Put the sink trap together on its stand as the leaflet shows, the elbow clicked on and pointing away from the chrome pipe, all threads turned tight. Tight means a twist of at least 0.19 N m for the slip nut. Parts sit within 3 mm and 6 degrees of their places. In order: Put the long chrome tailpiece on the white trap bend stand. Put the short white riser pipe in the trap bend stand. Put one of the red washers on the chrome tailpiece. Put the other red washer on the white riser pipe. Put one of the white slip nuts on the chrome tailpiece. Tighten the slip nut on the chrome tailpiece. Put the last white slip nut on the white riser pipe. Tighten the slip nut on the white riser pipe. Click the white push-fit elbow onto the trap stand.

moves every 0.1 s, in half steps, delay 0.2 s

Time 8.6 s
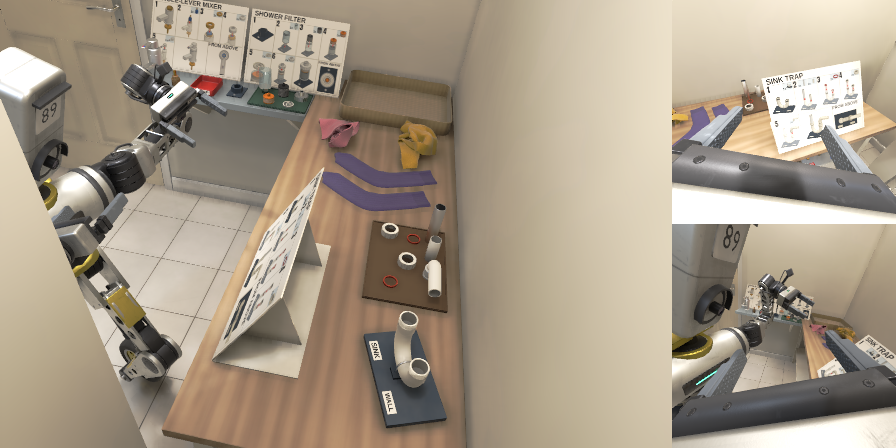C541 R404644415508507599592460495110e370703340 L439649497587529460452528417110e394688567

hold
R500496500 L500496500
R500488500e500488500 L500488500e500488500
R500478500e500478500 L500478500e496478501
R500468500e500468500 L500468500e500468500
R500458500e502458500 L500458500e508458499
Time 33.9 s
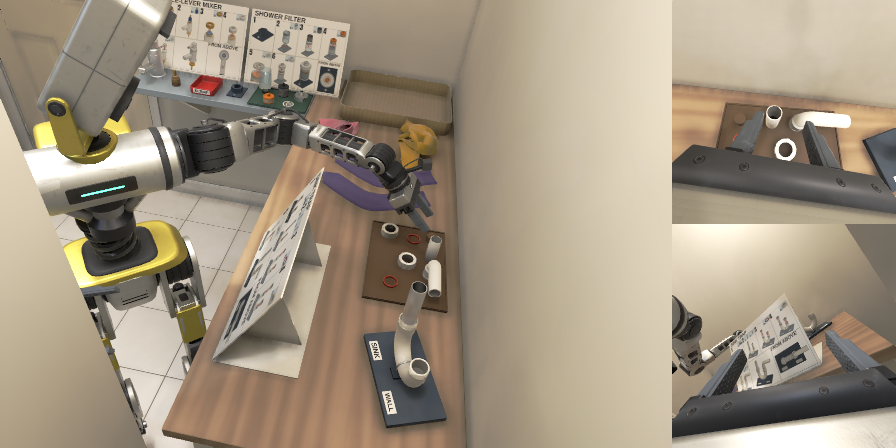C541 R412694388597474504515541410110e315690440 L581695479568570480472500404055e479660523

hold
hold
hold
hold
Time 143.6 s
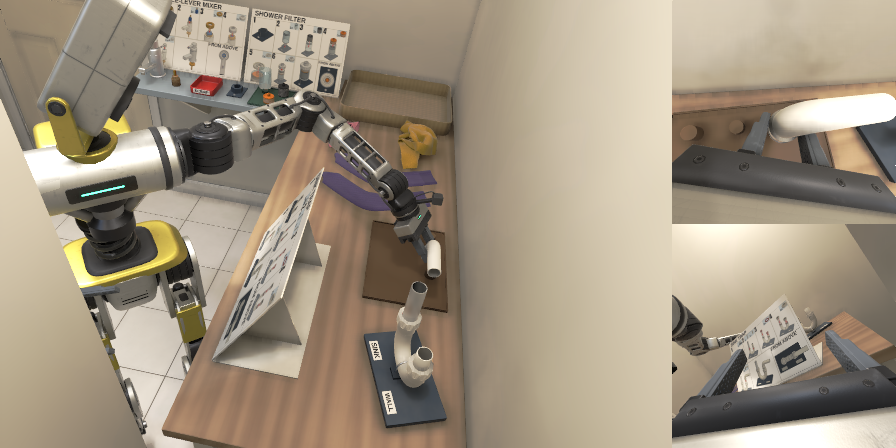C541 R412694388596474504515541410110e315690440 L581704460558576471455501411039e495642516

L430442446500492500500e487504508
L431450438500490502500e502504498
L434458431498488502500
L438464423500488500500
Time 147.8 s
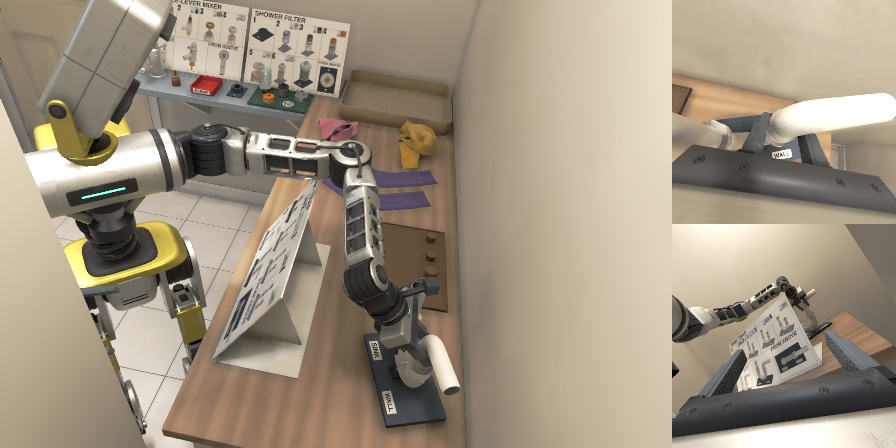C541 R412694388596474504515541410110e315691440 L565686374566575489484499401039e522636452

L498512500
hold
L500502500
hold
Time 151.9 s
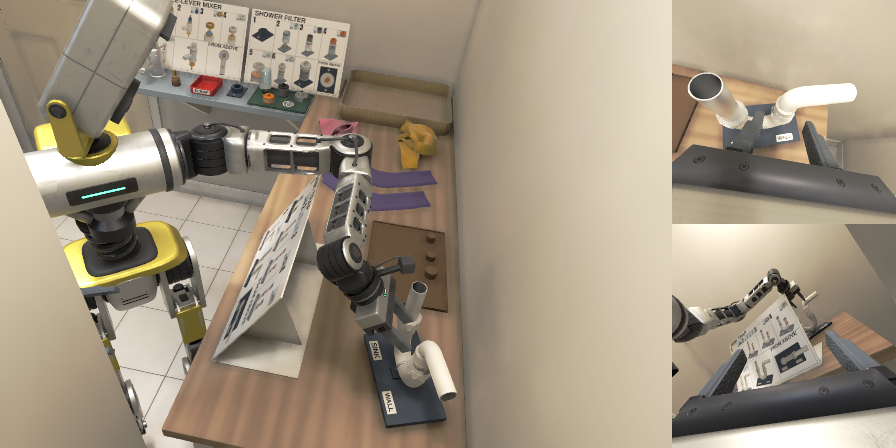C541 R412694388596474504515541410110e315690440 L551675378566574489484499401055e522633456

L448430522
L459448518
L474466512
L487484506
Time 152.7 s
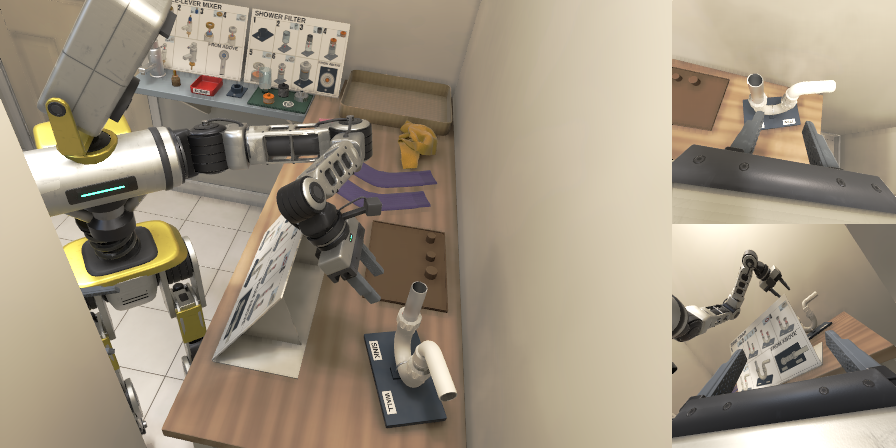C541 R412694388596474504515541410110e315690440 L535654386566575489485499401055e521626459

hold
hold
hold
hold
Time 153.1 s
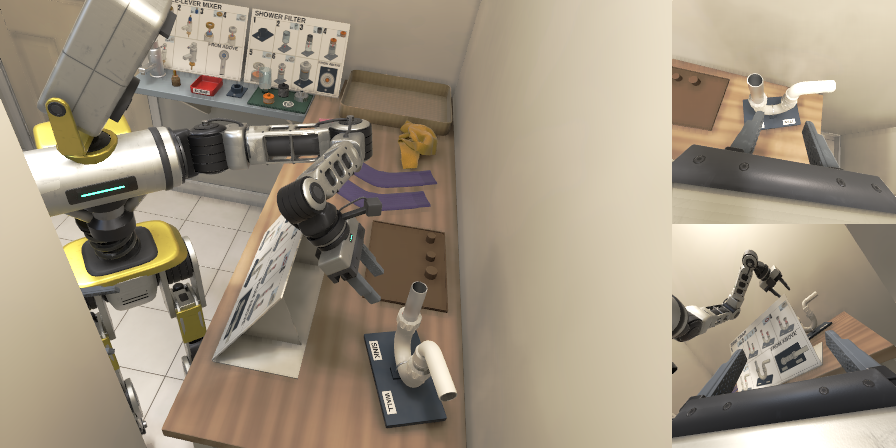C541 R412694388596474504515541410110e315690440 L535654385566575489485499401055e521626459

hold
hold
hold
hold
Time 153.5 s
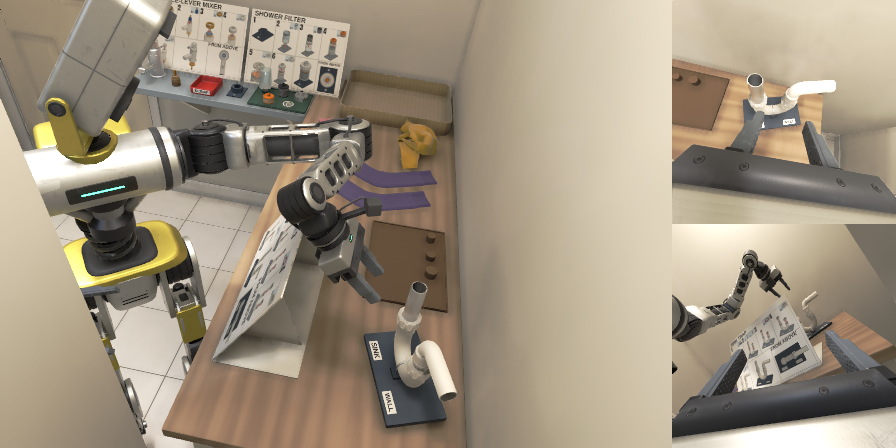C541 R412694388596474504515541410110e315690440 L536654385566575489485499401055e521626459

done
